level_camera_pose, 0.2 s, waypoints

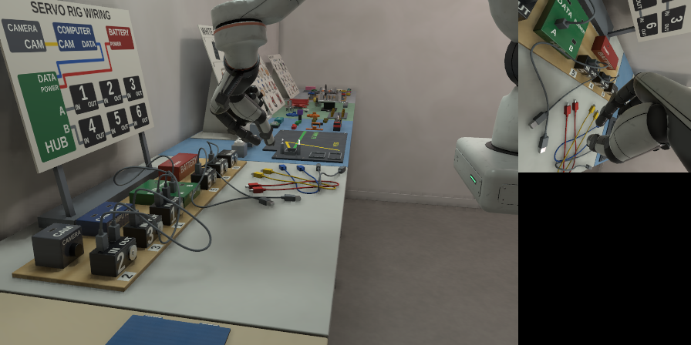R 7 196 969, 56 71 42, -71 17 68, 2, tips 30 46 178, 30 86 178, 8 53 98, -14 52 85, -30 52 79. Base. Camera 344, 0 28 96, 100 -1 0
R502549492556571542429517568002t500500500i500500500m500500500r500500500l500500500 B500500500

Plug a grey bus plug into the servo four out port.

R504551491563568538438515577002i500499499r500499501l501500500
